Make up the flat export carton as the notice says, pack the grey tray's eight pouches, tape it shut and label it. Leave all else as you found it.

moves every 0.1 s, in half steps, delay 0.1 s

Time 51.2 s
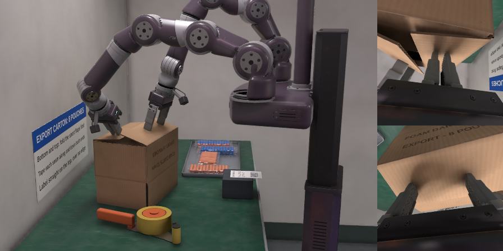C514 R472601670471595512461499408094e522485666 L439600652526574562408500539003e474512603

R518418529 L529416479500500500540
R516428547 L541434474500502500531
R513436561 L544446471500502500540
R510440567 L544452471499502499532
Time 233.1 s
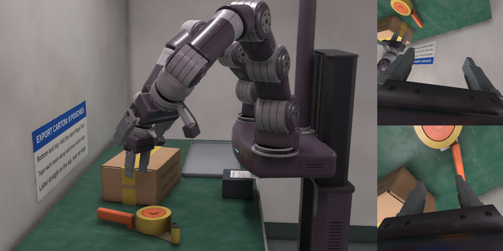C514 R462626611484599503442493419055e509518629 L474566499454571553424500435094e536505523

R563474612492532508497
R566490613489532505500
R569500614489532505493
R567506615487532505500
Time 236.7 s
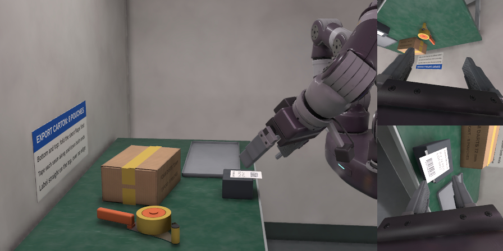C514 R578624660426567510434425508045e619517661 L537566461456571555422500438094e598506484

hold
hold
hold
hold
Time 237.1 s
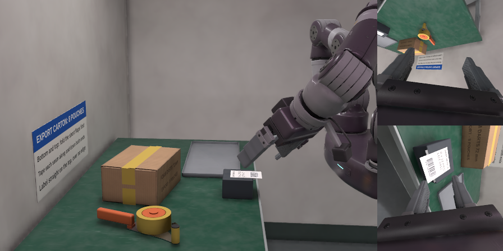C514 R577625661426567510434426509045e620517660 L536566462456571555422500438094e599506483

R500526500503498521500
R495554502505498540500
R495566502505500550500
R496564500506500552500
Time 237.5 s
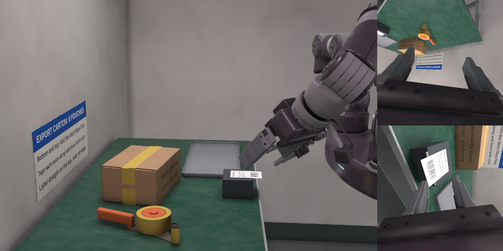C514 R576632661416553510448415506045e624530668 L536566461456571555422500438094e599506483

R497562497506500552500
R496558495505498548500
R485546496504500538500
R475532498503500525500
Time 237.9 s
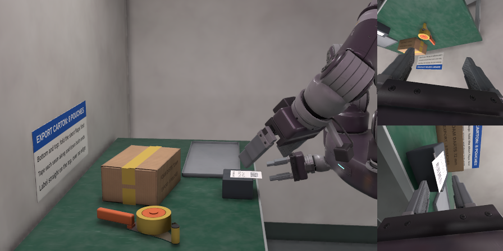C514 R575643661403522511478403503045e634565676 L536566462456571555422500438094e599506483

R468516502501500513500
R468504502
R469498503
R471498504502502499460
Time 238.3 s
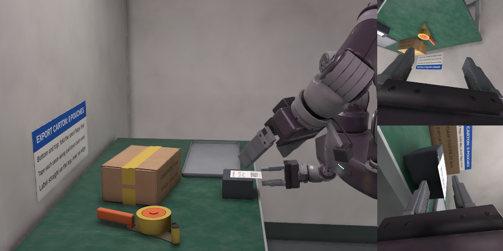C514 R569647661401510511490401501045e627576676 L536566462456571555422500438094e599506483

R481498502500502500460
R494500501500500500462
hold
hold
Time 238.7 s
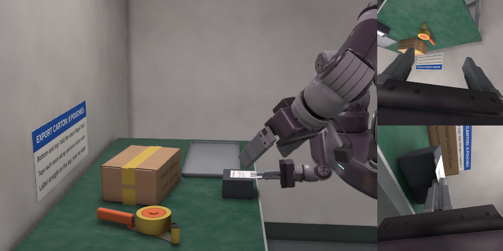C514 R565646662401509511491400501001e620576676 L536566461456571555422500438094e599506483

hold
hold
hold
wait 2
R511500499
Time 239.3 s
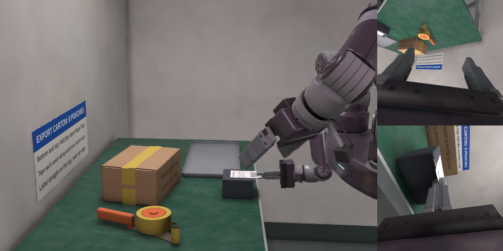C514 R565646662401508511492400501000e620576676 L536566461456571555422500438094e599506483

R522492499
R530482497
R534470498
R523454498
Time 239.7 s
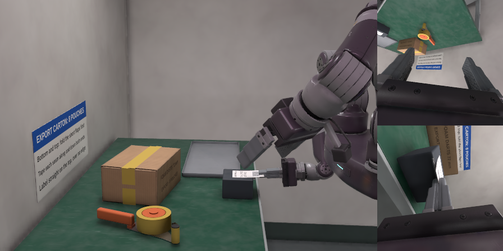C514 R568644661401510511490401501000e625574676 L536566462456571555422500438094e599506483

R511440499
R504434500
R504434500
R506434499
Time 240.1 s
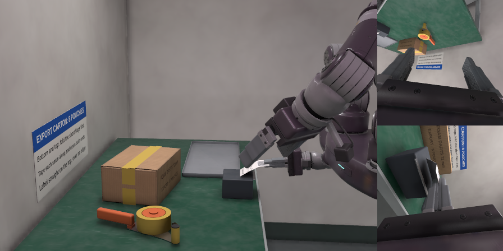C514 R571635661401511511489401501000e629562677 L536566462456571555422500438094e599506483

R506432499
R506432499
R506436499e508434479 Le501500502
R503458501
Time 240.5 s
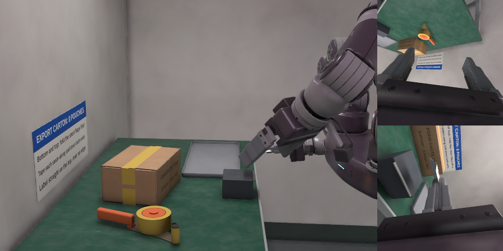C514 R573620661401511511489401501000e631548675 L536566462456571555422500438094e599506483

hold
hold
R501500502
hold
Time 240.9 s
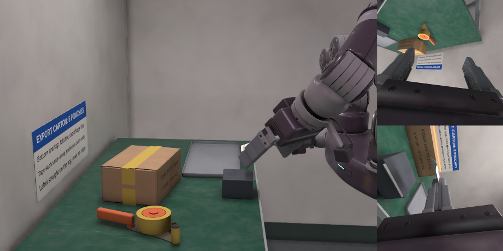C514 R573614661401511511489401501000e632542672 L536566462456571555422500438094e599506483

B504495500
B512487501
B521478501
B529470502
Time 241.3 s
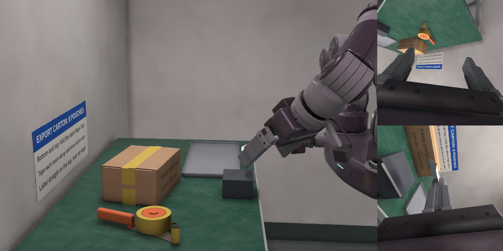C514 R572614662401510511490400501000e630543675 L535566463456571555422500438094e597506485

B535463502
B541457502
B544453502
B546452503
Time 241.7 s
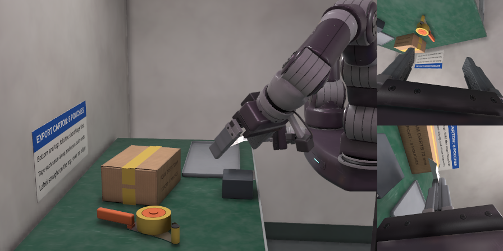C514 R559614675401510511490401501000e616543689 L523566476456571555422500437094e584506500

B546452503
B545453503
B541456502
B536462502
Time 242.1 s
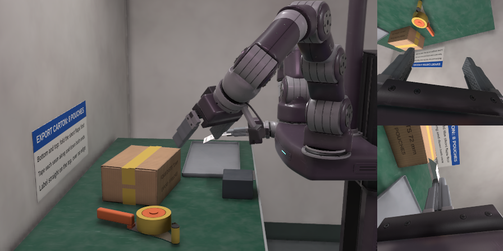C514 R537615697401510510490401501000e596543710 L503566497455571554423500437094e566506520

B530469502
B522476502
B514485501
hold
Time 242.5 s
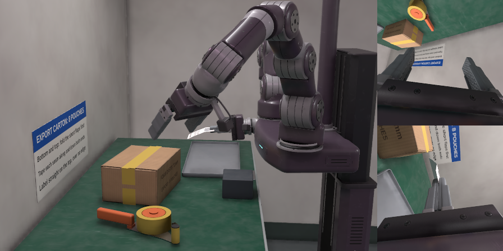C514 R523615711401511509489401501000e583543723 L490566511455571554423500436094e554506533

hold
hold
hold
hold
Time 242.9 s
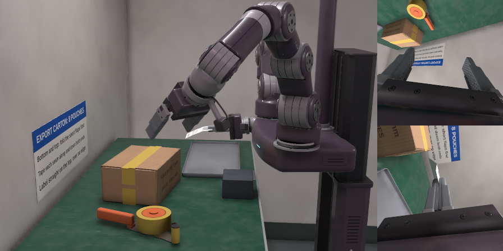C514 R523614711401510509490401501000e581543725 L490566511455571554423500436094e552506535

hold
hold
hold
R499498498500498500500 L501500506500502500500
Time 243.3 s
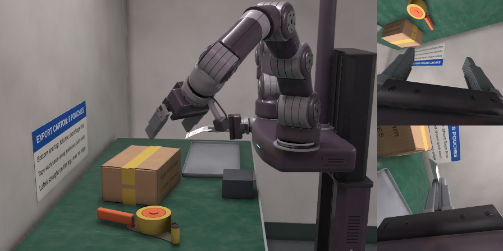C514 R522615712401510509490401501000e581543725 L489566512455571554423500436094e552506535

R483496490500488504500 L494510546498510496500
R466494482501476506500 L486522589495518493500
R456494480501470508500 L482526610495522493500
R456494480501468506500 L482526615495522493500
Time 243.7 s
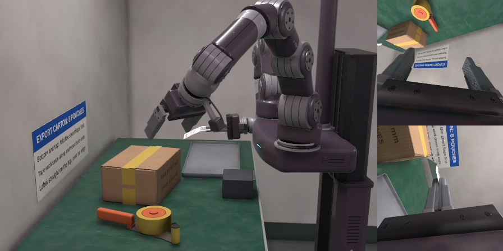C514 R519614709400508501492400500000e576543725 L488569521460573556419501441094e551504539

R459492476501468506500 L485526611495522493500
R461492475501468506500 L486528609493522494500
R463492475500468504500 L484526609493524494500
R464492478500468504500 L482526610493524494500
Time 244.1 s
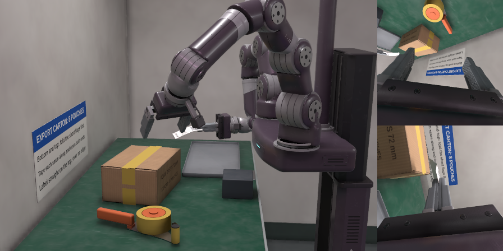C514 R510613705403503478497400498000e565543726 L484575544472577558411502454094e548501550

R464494478500468504500 L482526610494522496500
R464494478499468503500 L484526609492522497500
R466492478499468503500 L484526609492522497500
R466492478501468502500 L483528607493522499500
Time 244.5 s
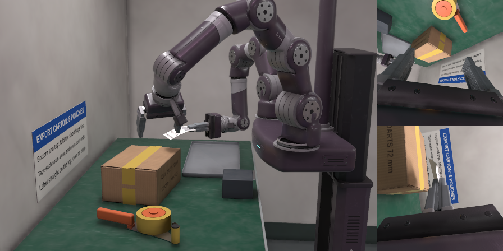C514 R502612700410501456500400498000e555543725 L480581567485581557405503470094e543500559

R466496478500468500500 L483528607495522498500
R467498479502468499500 L482526608494522501500
R469498479502470499500 L482526608494522501500
R469498479502470499500 L482526608494524501500
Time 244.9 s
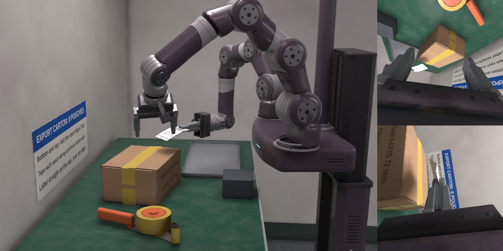C514 R494611696423501436501400498000e546543723 L477587589495584554401504485094e537502569

R469498479501468497500 L483526607494524501500
R469498479503468497500 L482526608494522502500
R470498480503470497500 L482526608495522504500
R470498480506470498500 L482526608495522504500
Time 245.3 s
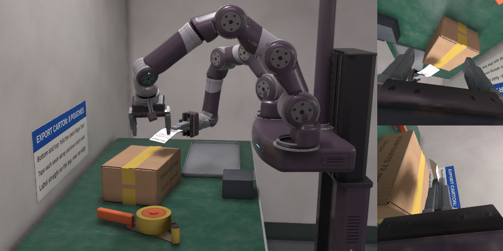C514 R487611692440503420499400497000e537545721 L473593612504587549400503502094e530507579

R470498480506470498500 L481526606495522504500
R470500480505470496500 L481528606493522505500
R470510480507470495500 L479526607495522504500
R472516481507472495500 L481524602496520506500
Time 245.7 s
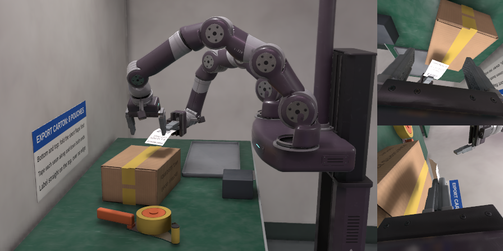C514 R480611688459507409498400494000e529548718 L468599635510590543402502518094e522516592

R484512487506482498500 L488516564498514505500
L497504523
L502496499503500501500
L503496497
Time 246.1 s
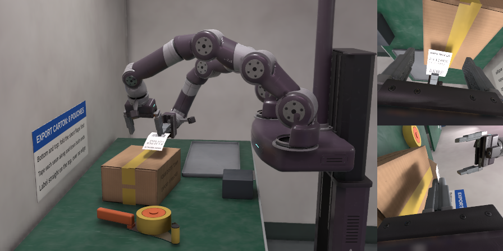C514 R476614686473511404497401490000e524552716 L465602649512591540404500528094e518524601

hold
hold
R499500498 L499500498
L498500496
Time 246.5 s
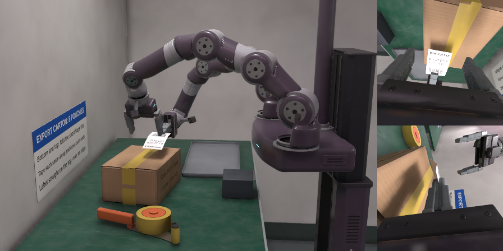C514 R476614686472511405497401490000e524552716 L466602649512591541404500528094e518524601

R501498497
L502498495
L503498497
hold
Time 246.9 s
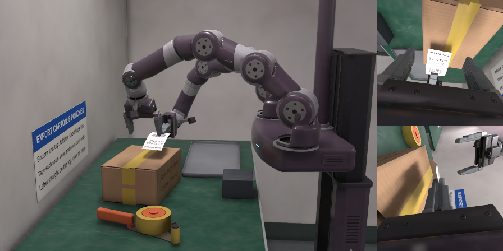C514 R476614686472511405497401490000e524552716 L465602648512591541404500528094e518524601

R503504497 L505506507500500500485
R505518496 L510522524
R507532497 L516536541500500500474
R508538499498498501500 L519542549
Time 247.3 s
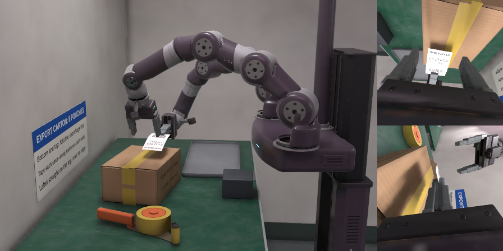C514 R476616686472511405497401490000e523553716 L466604651512591541404500528079e518525602

R507540497 L519544549500498500485
R508538494 L518542547
R508532494 L519542544501500502485
R506516498 L518542542501500502500
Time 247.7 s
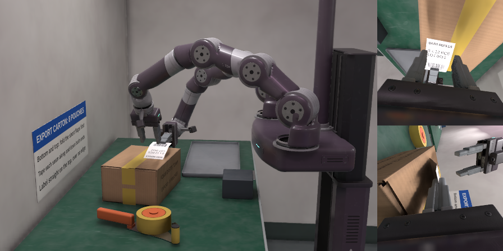C514 R478624686473510404497400491000e523561717 L469614661512591540404501527049e517531609

R504504498 L516540537
L510534524
L507532512
L504530505
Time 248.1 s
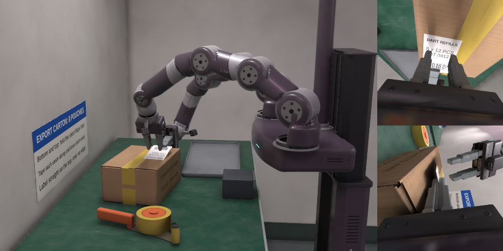C514 R478627685473510404497400490000e523563718 L472623669512591540404500527034e517537614

L503526503
L503526503
R501496497500500500518 L503522503
R501490497 L503514501
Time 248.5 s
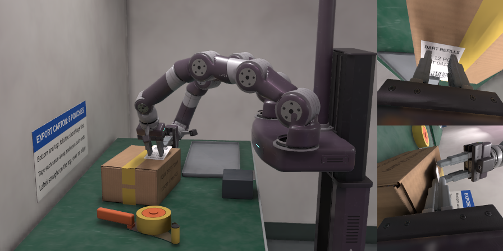C514 R478627685473510404497400490000e523563718 L472629670512591540404500527034e516541615

R505488507
R509492526
R513492549500500500515
R517484565
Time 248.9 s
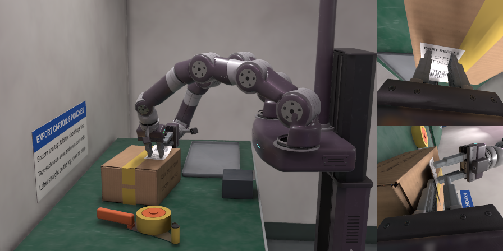C514 R479625687473510404497400490018e524562719 L472629670511591541404500527034e516542616

R523472573500500500531
R521456574
R522450576502500499535
R522442576
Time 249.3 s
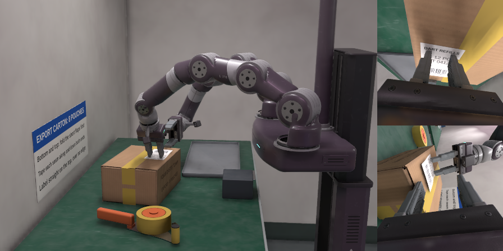C514 R483620701473509404497400491064e528562726 L472629671511591541404500527034e516542616

R518448562
R512470532
hold
hold
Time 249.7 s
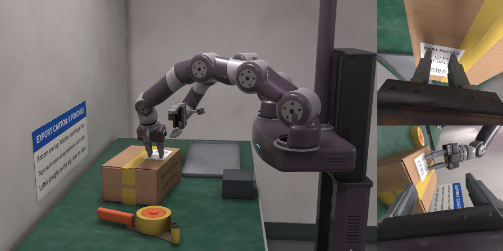C514 R486610714473510404497401490094e533558730 L472629671511591540404500527034e516542615

R499498498
L503504501
L504490505
L506480515
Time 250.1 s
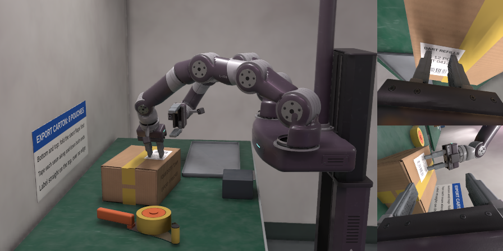C514 R486610714473510404497400491094e533558730 L472629671511591540404500527034e516542616

L512480532
L516490537
L514504531
L509512520
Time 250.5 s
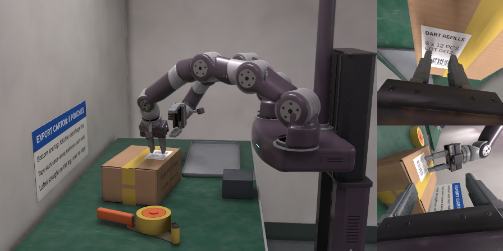C514 R486610714473510404497400491094e533558730 L474627677511591540404500527034e518542618

L505518511
L504510505
L505490507
L507480517
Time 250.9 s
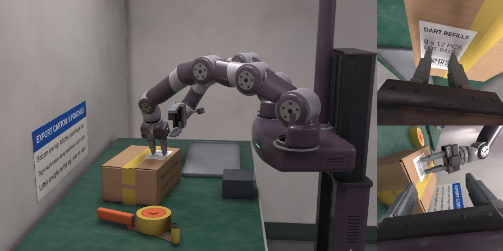C514 R486610714473510404497400490094e533558730 L475629679511591540404500527033e518545620

L510480533
L514492537
L512506532
L509514520
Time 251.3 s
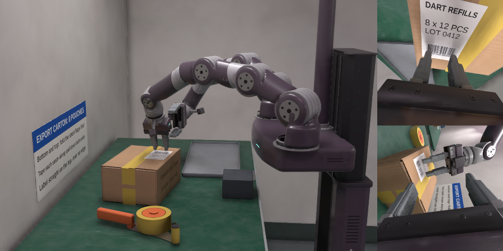C514 R486610714473510404497400491094e533558730 L477627687511591540404500527034e519546623

L507518510
L503514503
L502508499
hold
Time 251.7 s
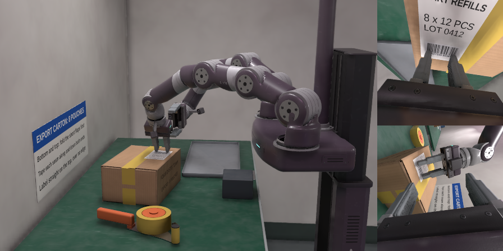C514 R486610714473510404497400490094e533558730 L477629689511591540404500527034e520549625

hold
L503488497
L500468491500500500503
L495446478
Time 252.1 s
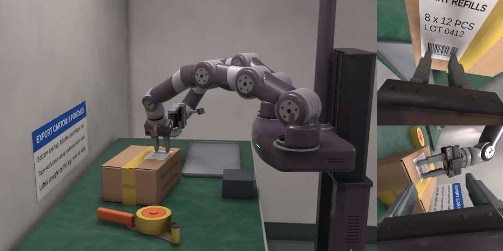C514 R486611714473510404497400491094e533558730 L477628688512591540404500527034e520549625

L492440462500500500509
L486448437
L479460416500500500510
L476468404
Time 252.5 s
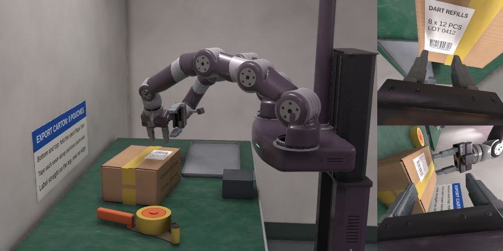C514 R486610714473510404497400491094e533558730 L475618679511591540404500527056e520539620

L475470402500500500509
L474472400
L474472400500500500510
L476472399
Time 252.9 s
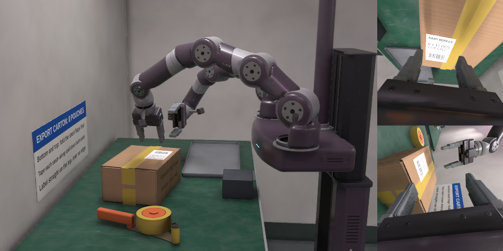C514 R486610714473510404497400491094e533558730 L469612659511591541404499527075e518530609

L476472399499500498510
L474472400
L472472401498502501509
L474472400
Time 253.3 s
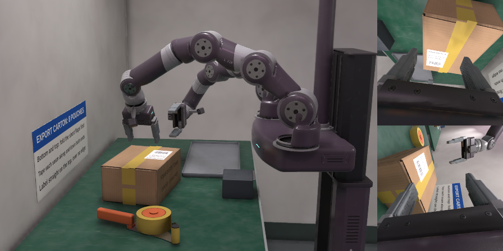C514 R486610714473510404497400491094e533558730 L463606639511590541404500527094e516525597

L477474406
L486482438
L496494476
L500498496
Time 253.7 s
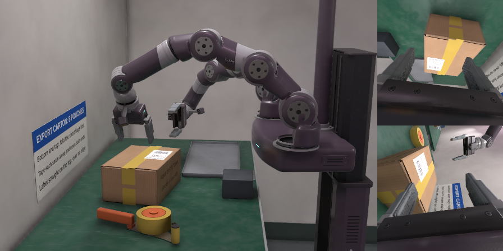C514 R486610714473510404497400491094e533558730 L459602624511591541404500528094e515523588

hold
hold
hold
L505498496
